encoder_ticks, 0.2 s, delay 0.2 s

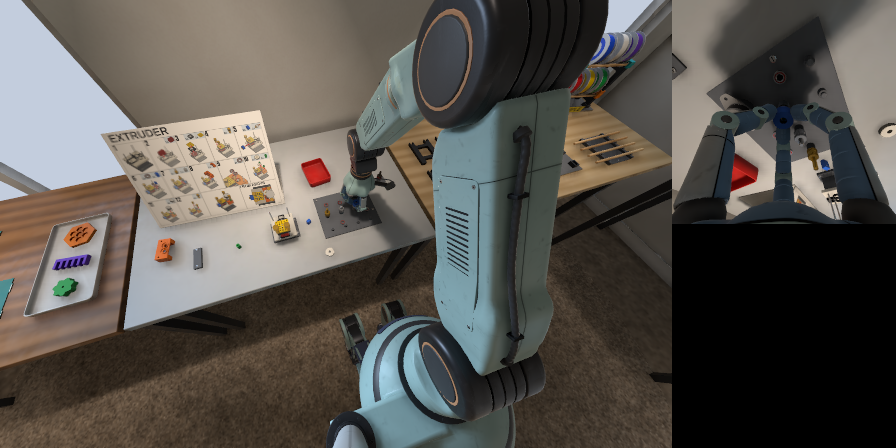R joints 0 24 114 1 31 -121, 425 -2 827, 1 0 -100, -50 87 0, 18, tips 0 -18 146, 15 8 146, -15 7 146. Torso joints 221. Base. Head -17 61. Camera 38 190 1450, 46 -14 -88, -30 -95 0
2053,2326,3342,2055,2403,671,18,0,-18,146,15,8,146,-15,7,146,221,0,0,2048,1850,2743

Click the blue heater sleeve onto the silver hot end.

2052,2321,3342,2054,2407,672,3,0,-10,143,5,3,141,-6,2,142,221,0,0,2048,1850,2743
